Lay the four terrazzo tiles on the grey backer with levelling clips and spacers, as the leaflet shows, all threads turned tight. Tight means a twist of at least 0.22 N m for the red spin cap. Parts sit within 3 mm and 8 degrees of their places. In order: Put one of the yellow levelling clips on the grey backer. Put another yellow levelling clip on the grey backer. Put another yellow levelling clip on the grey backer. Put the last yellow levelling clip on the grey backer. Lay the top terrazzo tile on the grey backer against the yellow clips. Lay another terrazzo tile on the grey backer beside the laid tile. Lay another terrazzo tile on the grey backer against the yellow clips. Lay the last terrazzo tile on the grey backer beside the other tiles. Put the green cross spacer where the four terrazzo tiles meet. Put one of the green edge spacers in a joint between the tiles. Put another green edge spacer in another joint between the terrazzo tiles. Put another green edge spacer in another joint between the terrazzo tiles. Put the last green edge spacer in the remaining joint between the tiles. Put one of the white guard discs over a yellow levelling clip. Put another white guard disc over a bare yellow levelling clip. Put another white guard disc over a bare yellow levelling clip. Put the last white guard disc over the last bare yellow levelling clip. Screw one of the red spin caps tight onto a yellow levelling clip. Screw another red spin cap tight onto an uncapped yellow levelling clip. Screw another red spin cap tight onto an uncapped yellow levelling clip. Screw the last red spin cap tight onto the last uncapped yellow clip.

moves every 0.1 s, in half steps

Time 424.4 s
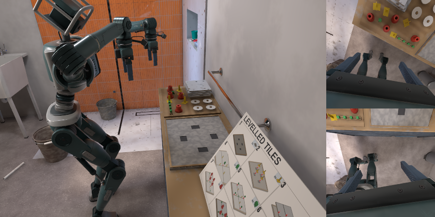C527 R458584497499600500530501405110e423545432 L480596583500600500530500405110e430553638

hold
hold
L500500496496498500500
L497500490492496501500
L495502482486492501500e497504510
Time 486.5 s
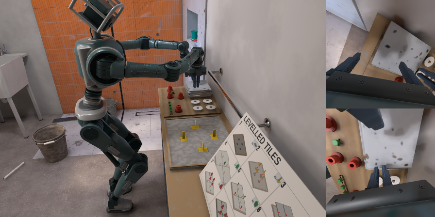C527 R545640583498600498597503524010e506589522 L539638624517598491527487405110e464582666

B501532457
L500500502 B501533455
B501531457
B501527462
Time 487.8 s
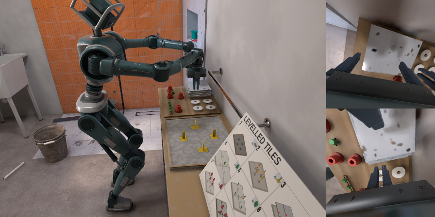C527 R543640576497600498600503507010e494589523 L545638617516598488510487401110e479582673

R527518506500500500540 L528514502500502500500
R526528509500502500538 L527524498
R516532510 L515528493
R504522513500500500500 L505520488
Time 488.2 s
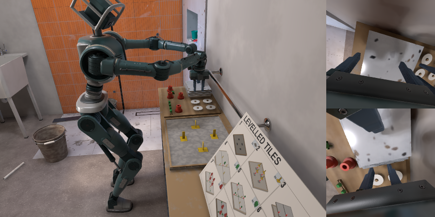C527 R548645578497600499600503506041e493589529 L550642617515598488509486401110e481585668

R499508517500498500500 L502508485
R498500520500496500500 L502500480
R500498521 L502498479
R498496526502496499500 L500496475
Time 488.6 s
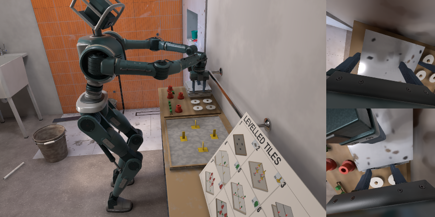C527 R548646580497600497600503506052e493589533 L550643615515598490509488401110e482585666

R494494529 L500494473
R494482527 L499482471
R492470528 L497468470
R481468525 L485464467
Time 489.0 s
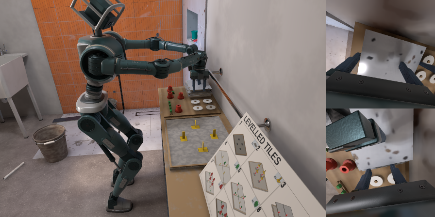C527 R548644580497600495600503506052e493588534 L550641616515599492510490401110e482584665

R467474521 L472472465
R456482514 L459480456
R452488507 L455484449e494496514
R462490491 L466486433e504492492
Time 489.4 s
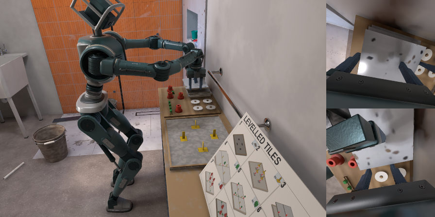C527 R542641577497600495600503507052e493589524 L544638613515599492510491401110e481583669

R478488476 L482486417
R490486463e495498443 L493486406
R494486462 L497484404
R496488474508494499500 L499486416
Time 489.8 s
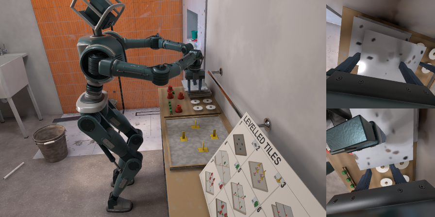C527 R540640566497600495600503506052e492590512 L542637601515599492510491401110e484581662

R497490490 L497488432489500499500
R495490506 L498488448
R494492514 L497488457
hold
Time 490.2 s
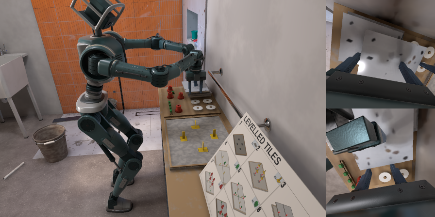C527 R540639560497600494600503507052e491590508 L542637596515599493510491401110e485581657

hold
hold
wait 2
B500499500
B500496500
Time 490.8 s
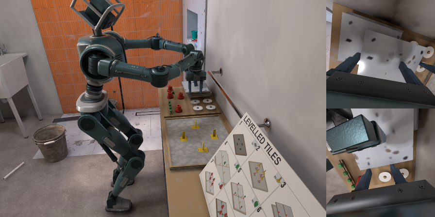C527 R540639559497600494600503507052e491590507 L542637595515599492510491401110e485581657

B500493500
B500489500
B500485500
B500482500
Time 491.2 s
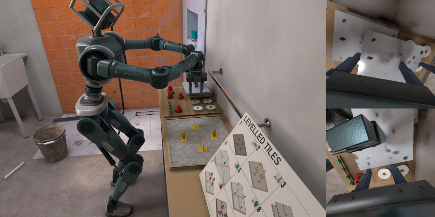C527 R540639554497600494600503507052e492590503 L543637590515599492510491401110e485581652

B500479500
B500475499
B499472499
B499470499
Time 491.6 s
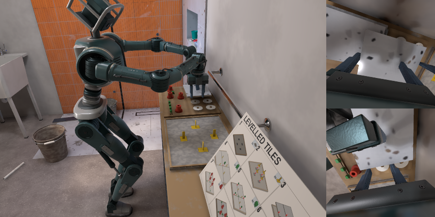C527 R541639543497600494600503507052e492590493 L543637579515599492510491401110e486581642

B500468500
B500465500
B500463500
B499462499
